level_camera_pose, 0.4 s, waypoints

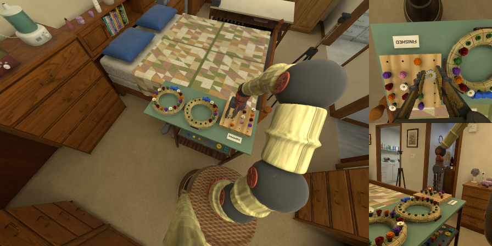R 335 790 456, 1 100 0, -92 1 39, 29. Base. Camera 1717, 0 89 45, 100 0 0
R584697364501600500408501539029 B500500500

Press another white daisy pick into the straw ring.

R542698359500600499418501557023
